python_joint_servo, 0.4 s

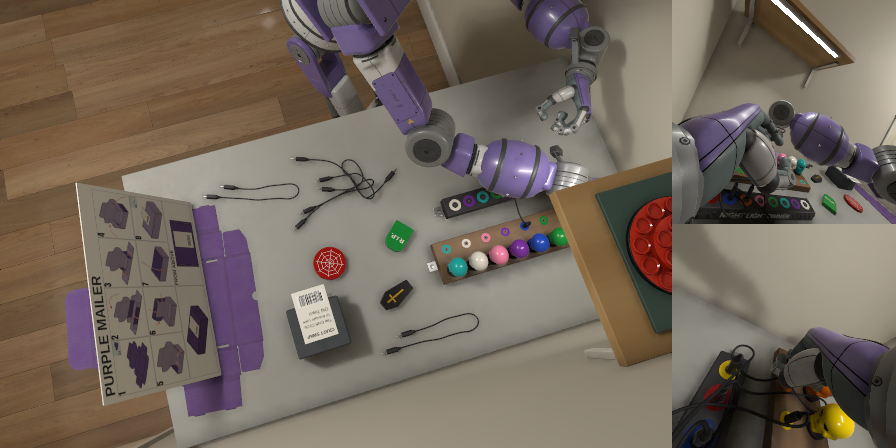R joints 66 11 -29 58 43 -55 -23, 656 -82 48, 7 5 -100, 80 59 9, 0, tips 35 65 102, 20 42 64, 5 40 64, -10 38 58. L joints 46 16 -25 85 106 -57 -15, 476 -55 190, -36 -88 -31, -80 46 -38, 10, tips 17 -29 106, 17 -66 107, 6 -43 74, -10 -40 66. Torso joints 468. Base. Camera 349 -693 1181, -12 20 -97, 83 56 1
right.servo_j([1.153, 0.197, -0.510, 1.007, 0.749, -0.967, -0.407])
right.gripper.move(0.000)
right.move_thumb(0.035, 0.065, 0.102)
right.move_index(0.020, 0.042, 0.064)
right.move_middle(0.005, 0.040, 0.064)
right.move_ring(-0.010, 0.038, 0.058)
left.servo_j([0.795, 0.281, -0.439, 1.489, 1.842, -0.988, -0.269])
left.gripper.move(0.010)
left.move_thumb(0.017, -0.029, 0.106)
left.move_index(0.017, -0.066, 0.107)
left.move_middle(0.006, -0.043, 0.074)
left.move_ring(-0.010, -0.040, 0.066)
torso.move(0.468)
base.move(0.000, 0.000, 0.000)

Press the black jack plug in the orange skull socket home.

right.servo_j([1.145, 0.179, -0.511, 0.938, 0.753, -0.906, -0.444])
right.move_thumb(0.034, 0.066, 0.102)
left.servo_j([0.798, 0.280, -0.439, 1.484, 1.843, -0.990, -0.270])
left.move_thumb(0.017, -0.028, 0.106)
left.move_index(0.017, -0.065, 0.108)
left.move_ring(-0.010, -0.041, 0.065)
